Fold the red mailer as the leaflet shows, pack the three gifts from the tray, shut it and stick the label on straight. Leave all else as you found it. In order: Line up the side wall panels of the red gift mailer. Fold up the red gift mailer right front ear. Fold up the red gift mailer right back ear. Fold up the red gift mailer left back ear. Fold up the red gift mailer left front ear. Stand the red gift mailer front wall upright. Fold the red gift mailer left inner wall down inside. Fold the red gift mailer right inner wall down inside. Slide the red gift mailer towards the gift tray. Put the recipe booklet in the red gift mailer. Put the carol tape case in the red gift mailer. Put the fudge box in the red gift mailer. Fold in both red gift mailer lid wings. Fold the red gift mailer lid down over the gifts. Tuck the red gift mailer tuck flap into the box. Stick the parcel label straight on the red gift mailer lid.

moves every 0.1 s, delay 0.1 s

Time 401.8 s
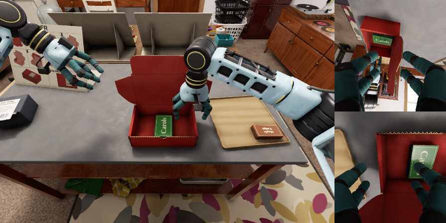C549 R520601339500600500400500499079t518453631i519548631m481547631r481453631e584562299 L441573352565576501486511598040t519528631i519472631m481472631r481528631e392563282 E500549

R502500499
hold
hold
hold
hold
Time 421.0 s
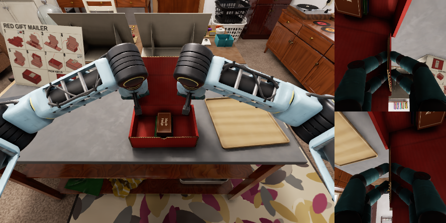C549 R521587351515581557403500526000t518494630i519506631m481505631r481493630e583565299 L471587350485581557403500474000t519504630i519492630m481494631r481506630e411568295 E500549

R503501498500491500500t500498500i500502500m500502500r500498500 L497501499500509500500t500502500i500498500m500498500r500502500
R507501497500482500500t500497500i500504500m500504500r500496500 L494501498499517500500t500503500i500496500m500496500r500504500
R510501498500474500500t500491500i500512500m500511500r500490500 L490501498500526500500t500510499i500489499m500490499r500510499
R513501499500468500500t500485500i500515500m500515500r500485500 L487501499500532500500t500520499i500482500m500481499r500519499
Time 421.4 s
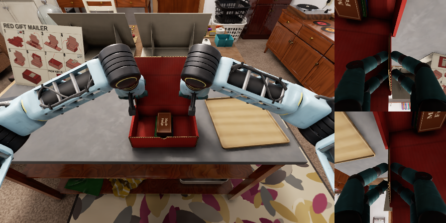C549 R522587351507581558401500513004t518489631i519509631m481509631r481489631e586565298 L470587350492581558401500487004t519509631i519489631m481491631r481510631e408569294 E500549

R514501500500464499500t500485500i500512500m500512500r500490500 L486501501500536500500t500521499i500488500m500485500r500514500
R514500501500463499500t500489500i500506500m500506500 L486501502500537501500t500516499m500491500r500508500
R514495499500467500500t500498500 L486495499500533501500t500502500i500498500
R515487494500476500500t500504500 L485487494500525500500t500496501
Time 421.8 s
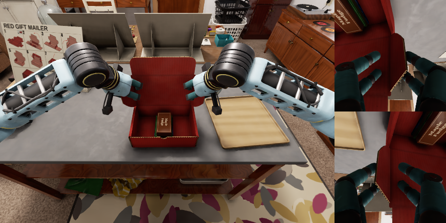C549 R526587351484581556404501471033t518472631i519522631m481522631r481478631e600565290 L466587351516581556404499529040t519531630i519476631m481475631r481525631e396569285 E500549

R516478489500483500500t500505500 L485478489500517500500t500494501
R515474486500487500500 L485474486500513500500
R515473485500488500500 L485473485500511500500
R515474485500489500500 L485474485500511500500
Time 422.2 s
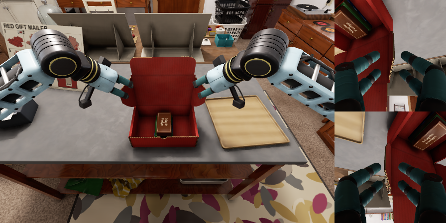C549 R531580348472581551413501451028t518477631i519522631m481522631r481478631e608563283 L461580347528581551413499549034t519525631i519475631m481475631r481525631e389566278 E500549

R516476492498484501500 L487479488500509500500
R519479503494476503500 L492488492
R521481513492468506500
R522482518490464508500
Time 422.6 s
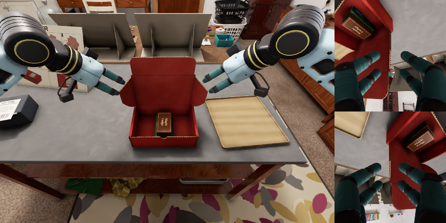C549 R537571346460582540426497433028t518477631i519522631m481522631r481478631e612560280 L457573344533581549418499557034t519525631i519475631m481475631r481525631e385563275 E500549

R518482519491462508500
R512481520493462508500
R495480520498464506500
R474478520504469505500
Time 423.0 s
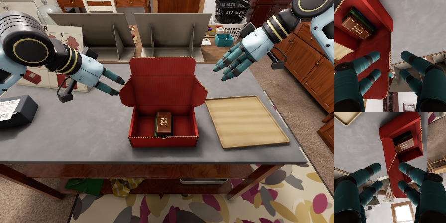C549 R542564352440580508464483408028t518477631i519522631m481522631r481478631e606559286 L457573344533581548418499557034t519525631i519475631m481475631r481525631e385562274 E500549

R455477520510475503500
R446477520513479502500e448474529
R454482516512484501500e457474521
R472490509e473484511 L500500499
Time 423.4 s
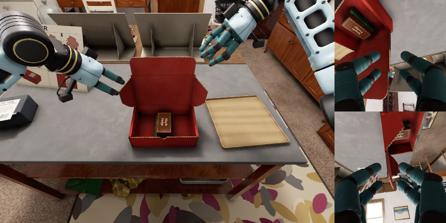C549 R528556359436577496495491401028t518477631i519522631m481522631r481478631e589553297 L457573344533581548418499557034t519525631i519475631m481475631r481525631e385562274 E500549

R489496503504497500500e488492504
hold
hold
hold
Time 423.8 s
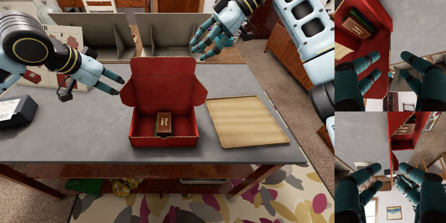C549 R523554361436577496501495400028t518477631i519522631m481522631r481478631e583549300 L457573344533581548418499557034t519525631i519475631m481475631r481525631e385562274 E500549

R495508496501500500500
R490515494502500500500
R486520494
R485521495
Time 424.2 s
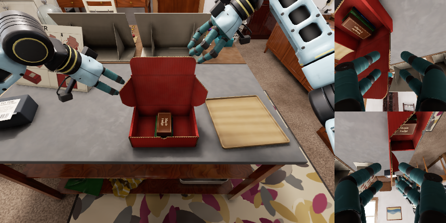C549 R521557360436577497501497400028t518477631i519522631m481522631r481478631e584551300 L457573344533581548418499557034t519525631i519475631m481475631r481525631e385562274 E500549

R483521497
R484520498500499500500
R489514498
R495507498
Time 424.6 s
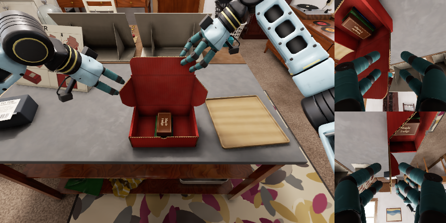C549 R515564360436577497501497400028t518477631i519522631m481522631r481478631e583555300 L457573344533581548418499557034t519525631i519475631m481475631r481525631e385562274 E500549

hold
hold
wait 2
Rt500504500i500495500m500495500r500505500
hold
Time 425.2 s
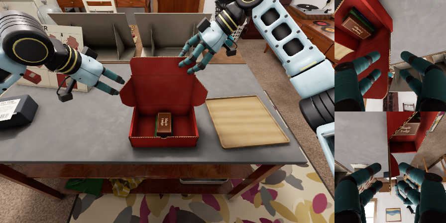C549 R515565360436577497502497400028t518478631i519522631m481522631r481478631e583556300 L457573344533581548418499557034t519525631i519475631m481475631r481525631e385562274 E500549

Rt500504500i500495500m500495500
Rt500504500i500495500m500495500r500505500
Rt500504500i500495500m500495500r500505500
Rt500504500i500495500m500495500
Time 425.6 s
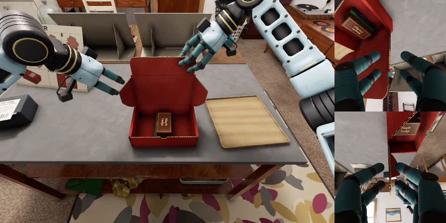C549 R515565360436577497502497400016t518483631i519515631m481515631r481484631e583556300 L457573344533581548418499557034t519525631i519475631m481475631r481525631e385562274 E500549

Rt500504500i500495500m500495500r500505500
Rt500504500i500495500m500495500r500505500
Rt500504500i500495500m500495500r500505500
Rt500504500i500495500m500495500r500505500
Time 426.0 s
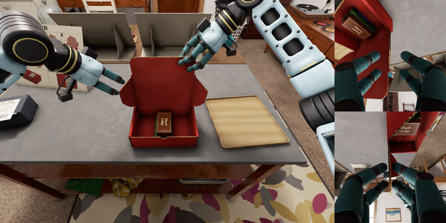C549 R515565360436577497502497400006t518488631i519510631m481510631r481489631e583556300 L457573344533581548418499557034t519525631i519475631m481475631r481525631e385562274 E500549

Rt500504500i500495500m500495500r500505500
Rt500502500m500499500r500499500
Rt500511495i500482490m500481490r500518491
Rt500522487i500466475m500466475r500534476
R500501497503500500500t500530478i500458460m500458460r500543461
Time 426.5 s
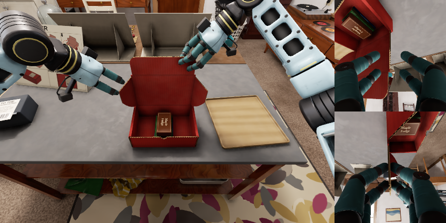C549 R515565360436577497502497400000t518491631i519505631m481506631r481492631e583556300 L457573344533581548418499557034t519525631i519475631m481475631r481525631e385562274 E500549

R501501489515500500500t500529479i500460462m500459462r500542462
R502503478530501500500t500528480r500541463
R502505470541500501500i500460462e555523466
R502508466545500501500m500460463
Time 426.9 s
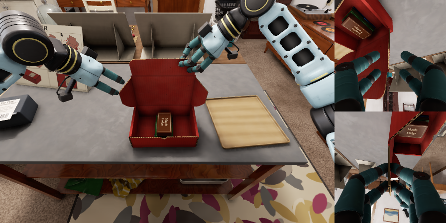C549 R515565356436576514501518402000t518493630i519505631m481505630r481493630e590560297 L457573344533581548418499557034t519525631i519475631m481475631r481525631e385562274 E500549

R502512468545499501500
R501514470545499500500
R500515476543499500500
R500515481540499500500t500527481m500461465
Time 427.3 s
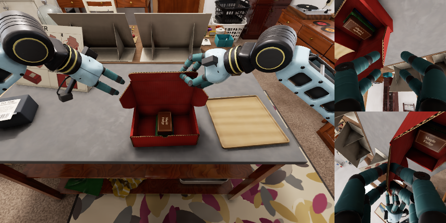C549 R515568347436557551500566425000t518493629i519505631m481504630r481492631e608568282 L457573344533581548418499557034t519525631i519475631m481475631r481525631e385562274 E500549

R500516487538499500500
R500516490538499499500
R499517492538500499500
R499518494538500499500
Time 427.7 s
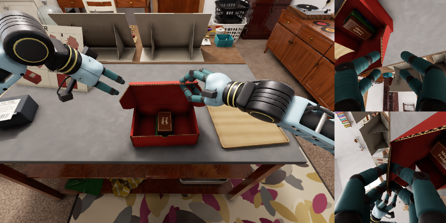C549 R515573343435529570500592462000t518493629i519505631m481504629r481492631e615574269 L457573344533581548418499557034t519525631i519475631m481475631r481525631e385562275 E500549

R498518495538500500500m500462466r500543462
R498518497538500500500
R499518500538501500500
R500519502538501499500
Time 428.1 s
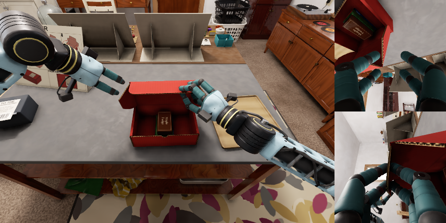C549 R514577342434495575498600505000t518493629i519505630m481504630r481492631e613588258 L457573344533581548418499557034t519525631i519475631m481475631r481525631e385562275 E500549

R501520504538502499500e422576451
R502521505535502499500
R502516504525502500500
hold
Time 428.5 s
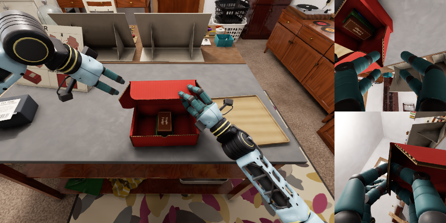C549 R515582343434465566499589546000t518493629i519505630m481504630r481492631e591613242 L457573344533581548418499557034t519525631i519475631m481475631r481525631e385562275 E500549

R500505501
hold
hold
R500501499499501499500t500521487i500466474m500469477r500535474 L490500501496512495500
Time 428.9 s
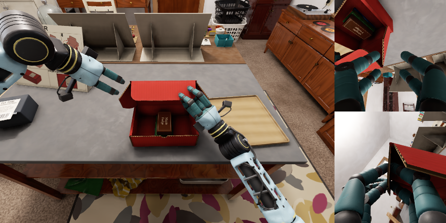C549 R515583344435460564499585552000t518493629i519505630m481504630r481492631e582617240 L457573344533581548418499557034t519525631i519475631m481475631r481525631e385562275 E500549

R500499499495501499500t500508496i500487493m500488494r500514493 L480498503493523490500
R500494499484500499500t500499500i500501500m500501500r500499500 L471496505491531486500
R498487499473500500500t500497500i500503500m500503500r500497500 L470494506491533484500
R498482500464499500500t500496500i500505500m500505500r500496500 L473496507492534485500
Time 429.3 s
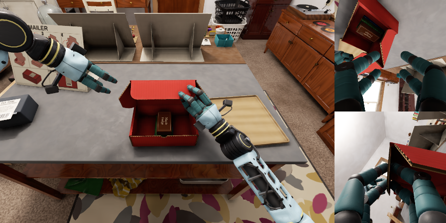C549 R515581344434467568499590543000t518491630i519507631m481505630r481489631e587616241 L451572345553579530436513576034t519525631i519475631m481475631r481525631e383563272 E500549

R501482502458500500500t500483500i500519499m500519500r500486499e578402566 L478499509495534486500
R505484506454501498500t500485501i500521499m500518501r500485499e556396562 L493509517504532490500
R507485507454501497500t500490501i500514500r500486499 L510518524515529494500
R512483498464500497500i500505501r500492499 L523526530524526496500
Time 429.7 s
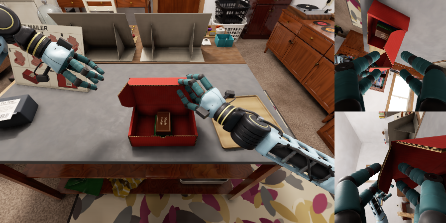C549 R514575345435503576498600494032t518476631i519524630m481521631r481475631e613588261 L445572349571570503474523594034t519525631i519475631m481475631r481525631e388566278 E500549

R517482488475499498500i500500501r500501500 L528527530527523498500
R521481481483499499500i500499500r500504500 L521520522521515499500
R521481479486499499500i500499500 L512511510
R520481480486499499500
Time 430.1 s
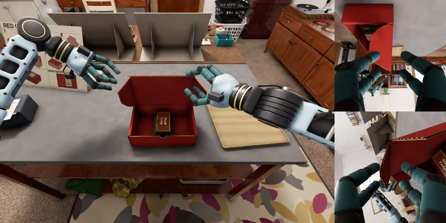C549 R520570342435528571500593464035t518475631i519526631m481524631r481473631e620567264 L452579358575566503499497600034t519525631i519475631m481475631r481525631e397570285 E500549

R519482482485500500500
R521488492477502503500 L500501499500500500500
R523496502469504505500
R524501509463506507500
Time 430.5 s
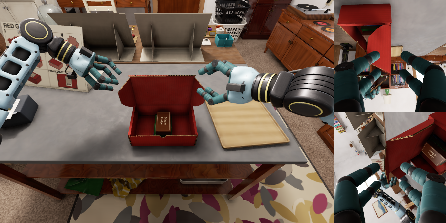C549 R528565338436542564498583444034t518475631i519525631m481525631r481475631e624558258 L453580359575567504499495600034t519525631i519475631m481475631r481525631e397570286 E500549

R524503512460506508500
R524503512459507508500
R524504511459507508500
R524504511459507507500
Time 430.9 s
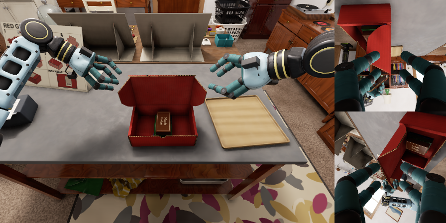C549 R537567341436563544486546413034t518475631i519525631m481525631r481475631e622557263 L453580359575567504499495600034t519525631i519475631m481475631r481525631e397570286 E500549

R524505512459508507500
R525506513459508507500
R523508514462506507500
R511515521476498506500e476502533
